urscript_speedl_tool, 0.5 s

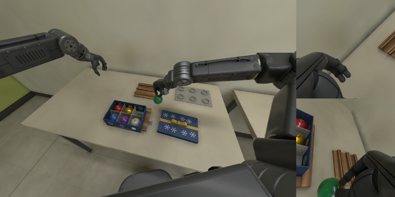R 54 384 366, 1 100 0, -65 0 76, 1, tips 13 28 104, 14 48 106, 5 37 54, -9 35 48, -18 35 44. L -254 305 468, 0 100 0, -29 0 -96, 38, tips 13 -14 104, 20 -64 105, 5 -64 105, -8 -34 56, -18 -33 50. Base. Camera 527, 0 75 66, 100 0 0

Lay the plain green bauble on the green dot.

speedl(in_tool([0.175, 0.056, 0.002, 0.00, 0.00, 0.00]), a=5) # right
rq_move(255) # right
set_thumb([0.000, 0.000, 0.000]) # right
set_index([0.000, 0.000, 0.000]) # right
set_middle([0.000, 0.000, 0.000]) # right
set_ring([0.000, 0.000, 0.000]) # right
set_little([0.000, 0.000, 0.000]) # right
speedl(in_tool([-0.001, 0.000, 0.000, 0.00, 0.00, 0.00]), a=5) # left
rq_move(134) # left
set_thumb([0.000, 0.000, 0.000]) # left
set_index([0.000, 0.000, 0.000]) # left
set_middle([0.000, 0.000, 0.000]) # left
set_ring([0.000, 0.000, 0.000]) # left
set_little([0.000, 0.000, 0.000]) # left
set_base([0.000, 0.000, 0.000])
